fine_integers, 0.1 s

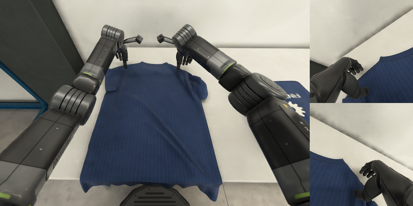R 737 -138 43, 0 0 -100, 92 -39 0, 52, tips 15 14 125, 21 80 126, 4 81 125, -13 81 122, -28 83 109. L 773 164 39, 3 1 -100, -99 -15 -3, 52, tips 15 -13 124, 21 -80 126, 4 -81 125, -13 -81 122, -28 -83 109. Base. Head 0 43. Camera 154 0 465, 61 0 -79, 0 -100 0
73703,-13767,4259,26141,17400,-106,5188,1490,1357,12458,2102,8036,12555,412,8054,12535,-1256,8105,12179,-2793,8315,10932,77336,16356,3939,-23604,20373,-269,5237,1481,-1292,12445,2103,-7999,12575,378,-8059,12526,-1253,-8116,12159,-2759,-8291,10916,0,0,0,-11,7529

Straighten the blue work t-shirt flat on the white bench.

74151,-13352,2627,26208,17338,59,5221,1502,1338,12459,2099,8053,12556,413,8066,12536,-1259,8087,12177,-2703,8352,10913,77931,16136,2202,-23575,20333,-389,5238,1497,-1223,12368,2104,-7995,12577,380,-8083,12523,-1256,-8101,12157,-2762,-8294,10915,-18,-5,0,-11,7538
